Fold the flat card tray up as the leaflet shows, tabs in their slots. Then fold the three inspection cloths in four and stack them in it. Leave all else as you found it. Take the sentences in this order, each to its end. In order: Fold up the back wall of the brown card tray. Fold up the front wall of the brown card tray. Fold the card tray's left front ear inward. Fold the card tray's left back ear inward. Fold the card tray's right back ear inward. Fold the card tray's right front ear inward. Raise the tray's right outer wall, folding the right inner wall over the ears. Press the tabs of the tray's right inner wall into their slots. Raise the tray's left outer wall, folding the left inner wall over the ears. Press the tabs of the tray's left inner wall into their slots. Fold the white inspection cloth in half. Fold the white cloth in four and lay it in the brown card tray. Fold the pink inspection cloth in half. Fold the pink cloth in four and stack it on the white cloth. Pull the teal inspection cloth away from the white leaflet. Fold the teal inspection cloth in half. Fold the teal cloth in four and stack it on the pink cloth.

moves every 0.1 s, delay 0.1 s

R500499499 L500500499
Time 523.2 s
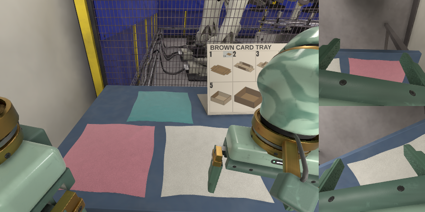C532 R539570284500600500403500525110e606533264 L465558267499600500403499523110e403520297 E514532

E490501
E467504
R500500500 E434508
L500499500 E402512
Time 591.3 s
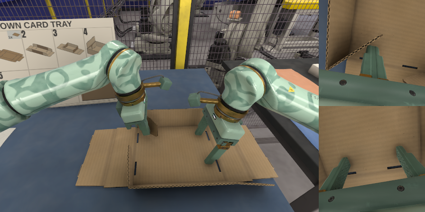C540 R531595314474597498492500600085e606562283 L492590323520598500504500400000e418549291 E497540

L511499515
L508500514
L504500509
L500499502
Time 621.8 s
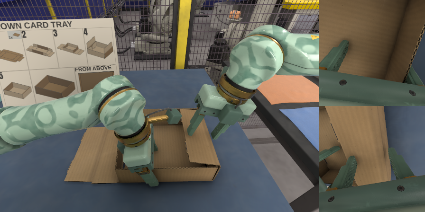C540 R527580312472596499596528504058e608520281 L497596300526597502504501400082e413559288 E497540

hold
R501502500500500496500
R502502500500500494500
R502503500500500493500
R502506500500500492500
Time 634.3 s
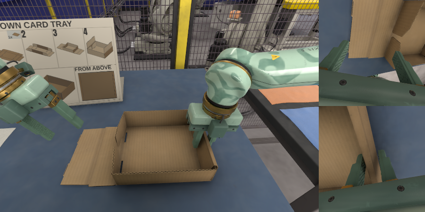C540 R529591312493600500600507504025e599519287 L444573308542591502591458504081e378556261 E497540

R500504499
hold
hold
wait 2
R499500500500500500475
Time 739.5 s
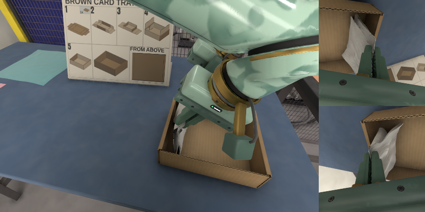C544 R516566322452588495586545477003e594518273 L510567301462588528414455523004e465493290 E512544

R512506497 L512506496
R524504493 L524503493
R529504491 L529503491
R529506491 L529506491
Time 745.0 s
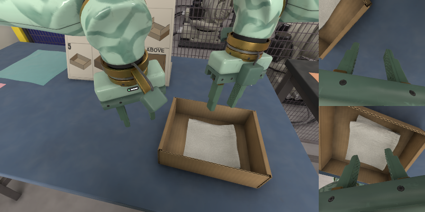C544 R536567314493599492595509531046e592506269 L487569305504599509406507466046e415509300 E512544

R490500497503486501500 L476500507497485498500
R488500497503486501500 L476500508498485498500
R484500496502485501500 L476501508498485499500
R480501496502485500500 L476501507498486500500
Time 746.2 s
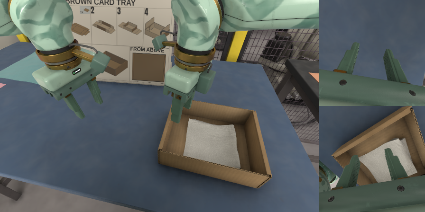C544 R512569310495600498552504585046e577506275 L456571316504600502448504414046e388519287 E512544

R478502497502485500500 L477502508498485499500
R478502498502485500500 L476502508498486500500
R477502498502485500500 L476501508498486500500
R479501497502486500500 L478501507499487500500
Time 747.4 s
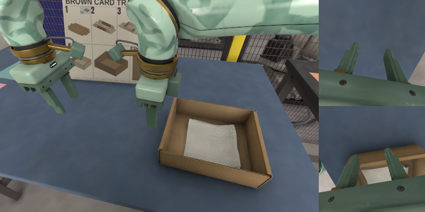C544 R497571309495600502521500598046e565507278 L440572321505600499479500402046e380524280 E512544

B500518500
B500523500
B500528501
B500533501
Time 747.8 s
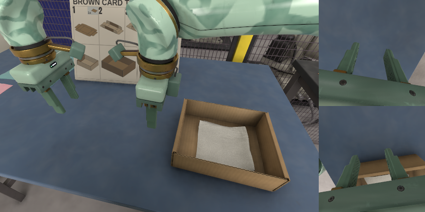C544 R497571309495600501522500598046e566507278 L440573321505600499479500402046e381523280 E512544

B500538500
B500542500
B500546501
B500549501
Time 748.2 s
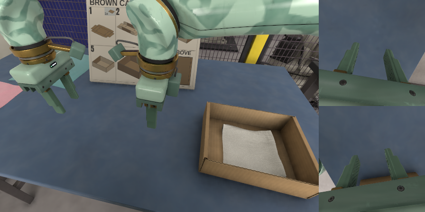C544 R497571309495600501522500598046e567507277 L440573321505600499478500402046e382523279 E512544

B500553501
B500556501
B500558501
B500559501
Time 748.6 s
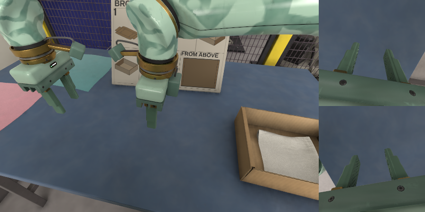C544 R497571309495600501522500598046e568507277 L441573321505600499479500402046e383523279 E512544

B500561501
B500563501
B500564501
B500563501
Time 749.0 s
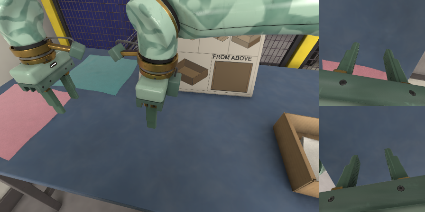C544 R497571309495600501522500598046e569507277 L440573321505600499479500402046e383523279 E512544

B501563501
B501562500
B500561500
B500560501
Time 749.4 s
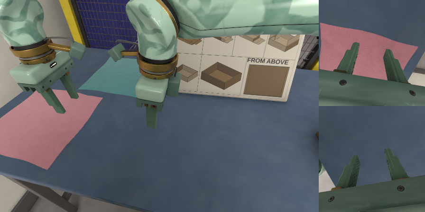C544 R497571309495600501522500598046e568507277 L441573321505600499478500402046e383523279 E512544

B500558501
B500555501
B500552501
B500549501
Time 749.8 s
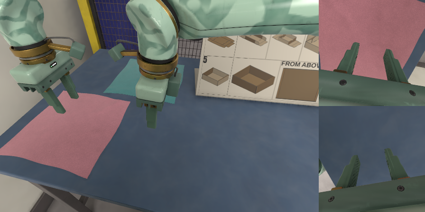C544 R497571309495600501522500598046e568507277 L441573321505600499478500402046e383523279 E512544

B500545501
B500541501
B500537500
B500533500
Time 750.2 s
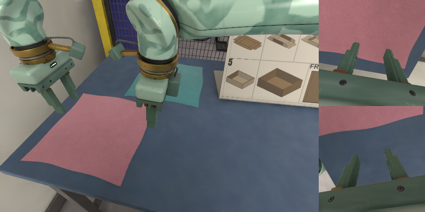C544 R497571309495600501522500598046e567507277 L441573321505600499478500402046e382523279 E512544

B500528501
B500523501
B500517500
B500512500
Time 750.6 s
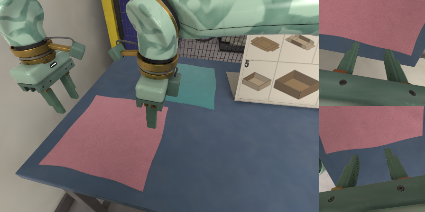C544 R497571309495600501522500598046e566507278 L441573321505600499478500402046e381523280 E512544

B500507500
hold
hold
hold
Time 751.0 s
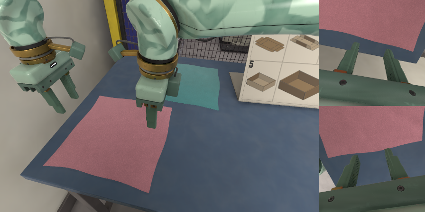C544 R497571309495600501522500598046e565507278 L441573321505600499478500402046e380523280 E512544

hold
hold
R502510498 L503509500
R503520498500501500500 L505519501500501500500
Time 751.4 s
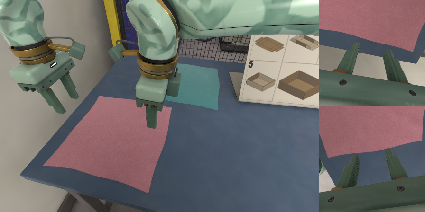C544 R497572309495600502522500598046e565507278 L441573321505600499479500402046e380524280 E512544

R504524499 L506523502
R503523498 L505522502
R502521497 L503520500501501499500
R501520498 L501519499
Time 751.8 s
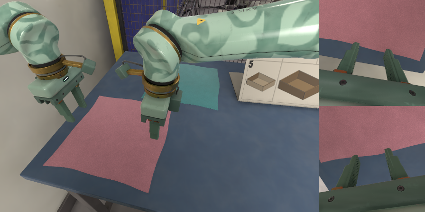C544 R499582308495600501523500597046e567512280 L443583322505600498477500403046e381527282 E512544

R501519499 L501519499
R501519499 L501518500
R501516500 L500516500
R500513499 L500513499
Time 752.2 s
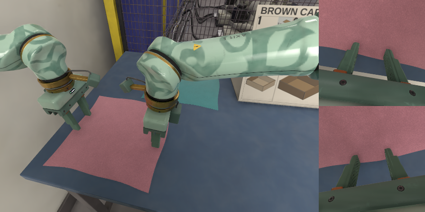C544 R499591308495600502523500597046e567517282 L443592322505600499477500403046e380530283 E512544

R500509499 L500509499
R500505499 L500505499
R500502500
L500502500
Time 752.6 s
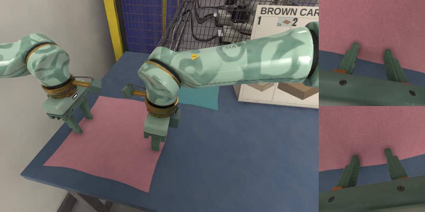C544 R499594308495600502523500597046e567520283 L443595322505600499477500403046e381532283 E512544

hold
R500502500500500500500
R500502500500500500497 L500502500500500500497
hold
L500502500500500500497
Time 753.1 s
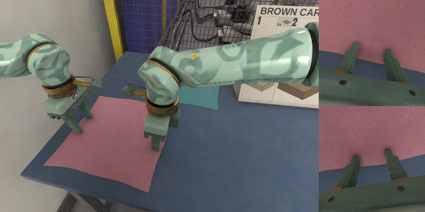C544 R499594308495600501523500597046e567520283 L443595322505600498477500403043e381532284 E512544

hold
L500502500501500500497
R500502500501500500497
L499502500500500499497
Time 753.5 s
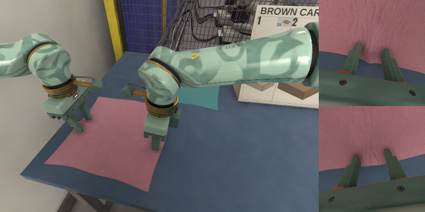C544 R499594308495600501523500597044e567520283 L443595322505600499477500403038e381532284 E512544

R500502501500500500497
L500502500500500500497
R500502500501500500497
L500502500501500500497
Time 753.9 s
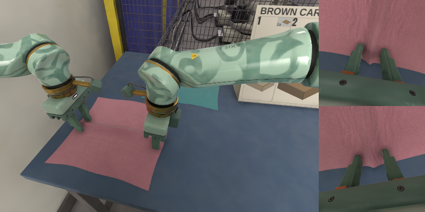C544 R499594308495600501523501597038e567520283 L443595322505600498477500403032e381532284 E512544

R500502501500500500497
L500502500500500500497
R500502501501500500497
L500502501500500500497
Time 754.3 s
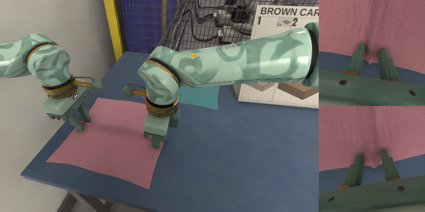C544 R499594308495600501523501597032e567520283 L443595322505600499477500403026e381532284 E512544

R501502500500500500497
L499502500500500499497
R500502500500500500497
L500502500500500500497
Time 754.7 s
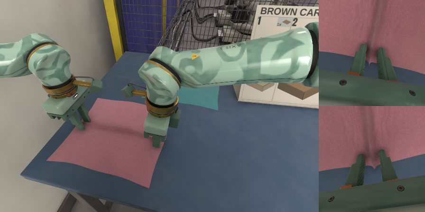C544 R499594308495600501523501597026e567520283 L443595322505600499477500403021e381532284 E512544

R500502501501500500497
L500502500500500500497
R500502500500500500497
L499502500500500500497
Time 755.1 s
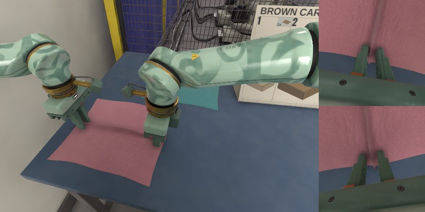C544 R499594308495600501523500597021e567520283 L443595322505600499477500403015e381532284 E512544

R500502500500500500497
L500502500500500500497
R501502501500500499497
L500502500500500500497
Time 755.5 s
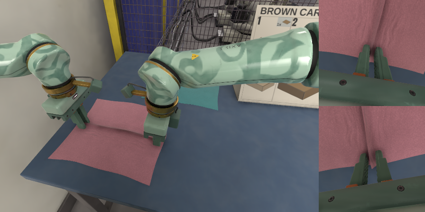C544 R499594308495600501523500597015e567520283 L443595322505600499477500403010e381532284 E512544

R500502500501500500497
R500502500 L500502500500500500497
R500502500500500500497
hold
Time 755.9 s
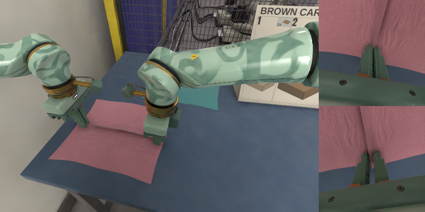C544 R499594308495600501523500597010e567520283 L443595322505600499477500403002e381532284 E512544

R500502500500500500497
hold
L499502500500500500507
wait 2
R500502500500500500507
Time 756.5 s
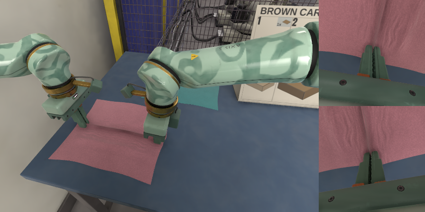C544 R499594308495600501523500597002e567520283 L443595322505600499477500403002e381532284 E512544

hold
hold
R500499500500500500504 L500499500500500500504
R500496500 L500495499
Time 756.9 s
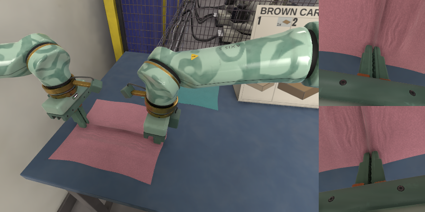C544 R499594308495600501523500597002e567520283 L443595322505600499477500403002e381532284 E512544

R501489501 L500489499
R502483501 L500483498
R502477500 L500477498
R501473499 L500473498
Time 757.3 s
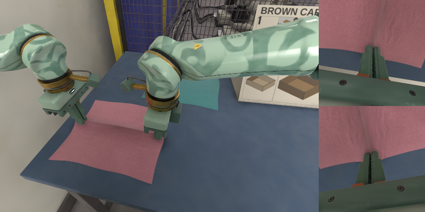C544 R499589309495600501523500597002e567517282 L443589322505600499477500403002e380530283 E512544

R501472498 L500472498
R501472497 L501472498e502486499
R504472495 L504473494
R507473491 L507473491
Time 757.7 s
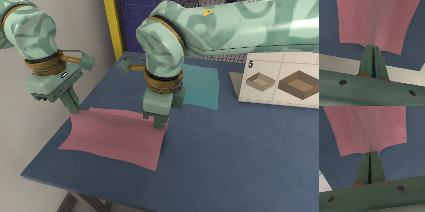C544 R500577308495600501523500597002e568511279 L444577321505600499477500403002e381526282 E512544

R508475489 L509474489
R509476488 L509476488
R512479485 L512480485
R516483482 L517483482
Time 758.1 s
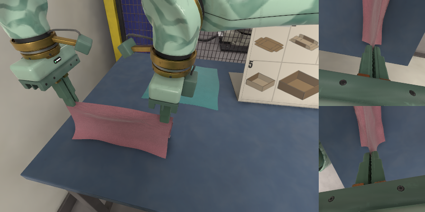C544 R504566303495600502523500597002e572504275 L448567316505600499477500403002e382521282 E512544

R519486481 L520485481
R519487480 L520487480
R521489479499500500500 L521490479
R523492479 L523493479500500499500
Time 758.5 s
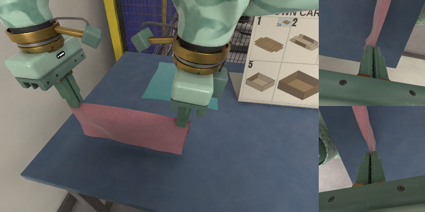C544 R512560295495600502523499597002e582499270 L456560308504600499477500403002e386517284 E512544

R524494479 L525494480e515490509
R523495479 L525495480
R523497481 L524497480
R522499482 L522499481499500499500
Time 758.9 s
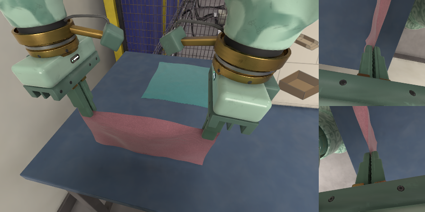C544 R523557286495600502523499597002e593498263 L467558299505600500477501403002e392512288 E512544

R522500482 L522500482
R522500483 L522500483
R521500485 L522500485
R519501487499500500500 L520501487
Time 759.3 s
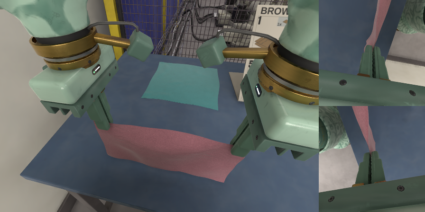C544 R533557278495600502523499597002e603499256 L476558292505600499477500403002e401510293 E512544

R513501492498500500500 L514502492499500500500
R507501496498500500500 L507501496498500500500
R503500498 L502500499
hold
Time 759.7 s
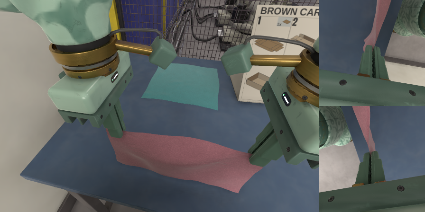C544 R538558276495600500523501597002e609501252 L482559289505600497477498403002e407509297 E512544

hold
hold
hold
hold
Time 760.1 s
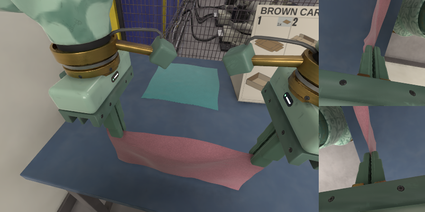C544 R538558275495600500523501597002e609501252 L482559289505600497477498403002e407509297 E512544

hold
hold
hold
hold
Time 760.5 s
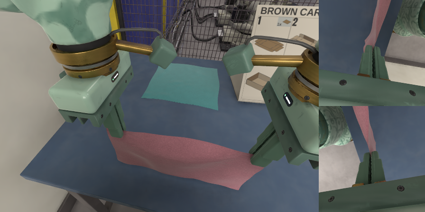C544 R538558276495600500523501597002e609501252 L482559289505600497477498403002e407509297 E512544

hold
hold
R501506503497500501500 L501506503497500501500
R502513508494500502500 L502513507494500502500
R504516514493500502500 L503516514494500502500
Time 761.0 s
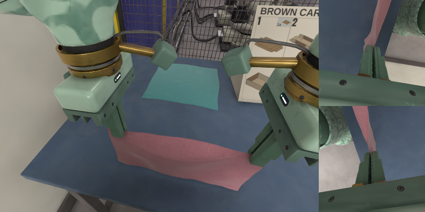C544 R538560277494600496523505597002e609502253 L482560290504600494477495403002e408510298 E512544

R504515517494500501500e496508510 L504515518494500501500
R505514520494500501500e495507510 L504513520494500501500
R506513524494500501500 L505513523494500501500e510505506
R508515526494500501500 L506514527494500502500
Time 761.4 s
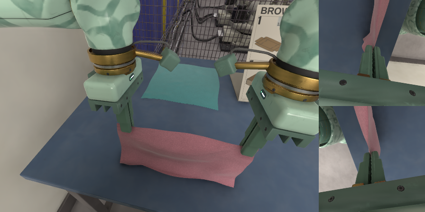C544 R540566285491599486522516596002e608506257 L484567298502599484477484404002e411514301 E512544

R508516527495500501500 L506516528494501502500
R507519528495500501500 L506519528494501501500
R507522529494500501500 L506521529495500501500
R508523529494500501500 L506523529495500502500
